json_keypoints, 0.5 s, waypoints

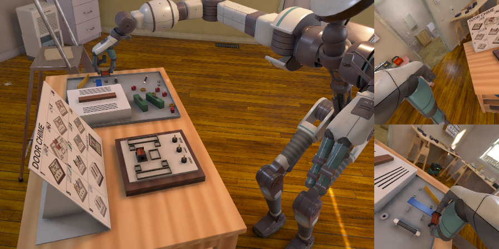R 580 -859 54, 0 1 -100, 92 -39 0, 20, tips 21 29 153, 23 86 154, 9 54 80. L 617 291 294, 0 0 -100, -100 -9 0, 119, tips 22 14 152, 30 -130 154, 6 -130 154. Base. Camera 1180 470 732, -54 -62 -57, -78 63 5
{"right": {"points": [580.5, -859.2, 174.0, 562.0, -850.8, 54.0, 598.9, -866.2, 53.9], "thumb": [21.5, 29.3, 152.9], "index": [22.7, 85.7, 154.2], "middle": [9.0, 53.8, 80.3]}, "left": {"points": [616.9, 291.1, 414.4, 548.1, 284.6, 294.2, 686.5, 297.0, 294.6], "thumb": [21.5, 13.6, 151.9], "index": [29.9, -129.6, 153.6], "middle": [5.8, -130.2, 154.5]}, "base": [0.0, 0.0, 0.000]}

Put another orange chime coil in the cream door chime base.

{"right": {"points": [603.6, -758.2, 218.5, 591.2, -756.2, 98.5, 616.7, -759.9, 98.6], "thumb": [22.4, 43.2, 149.5], "index": [24.7, 72.1, 151.2], "middle": [8.9, 55.8, 78.3]}, "left": {"points": [616.8, 291.4, 414.3, 548.0, 284.9, 294.1, 686.4, 297.3, 294.5]}, "base": [0.0, 0.1, 0.000]}
